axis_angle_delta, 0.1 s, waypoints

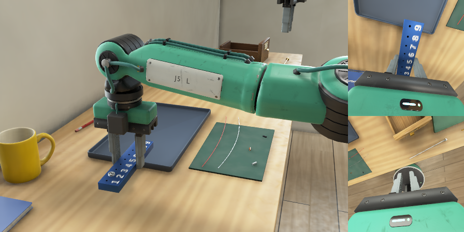R 540 -92 1031, 1 1 -100, -7 -100 -1, 20. L 714 546 863, 1 -1 -100, -99 -15 -1, 40. Camera 349 1086 1233, 40 -83 -39, -90 -43 -1

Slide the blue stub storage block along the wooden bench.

right position: -1.1 -4.1 -2.3; rotation: -0.03 0.19 0.98 1.7
left position: -2.5 -7.4 0.2; rotation: -0.42 0.60 0.68 1.1; gripper: 0.0
